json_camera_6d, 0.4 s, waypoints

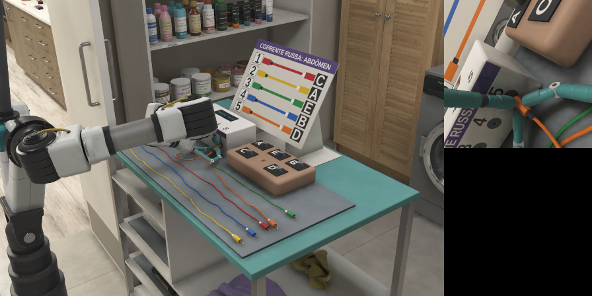R 3 0 1805, 77 14 62, -32 93 18, 10, tips 0 -10 165, 11 6 166, -9 6 167. Base. Camera 832, -4 -90 -44
{"arm": {"position": [0.003, 0.000, 1.805], "rotation": [0.553, 0.343, -0.759, -0.324, 0.928, 0.183], "gripper": 0.010, "thumb": [0.000, -0.010, 0.165], "index": [0.011, 0.006, 0.166], "middle": [-0.009, 0.006, 0.167]}, "base": [0.000, 0.000, 0.000]}

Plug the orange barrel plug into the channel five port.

{"arm": {"position": [0.004, -0.010, 1.804], "rotation": [0.554, 0.347, -0.756, -0.224, 0.937, 0.267], "gripper": 0.001, "thumb": [0.000, -0.006, 0.161], "index": [-0.001, -0.001, 0.160], "middle": [0.003, -0.002, 0.160]}, "base": [0.000, 0.000, 0.000]}
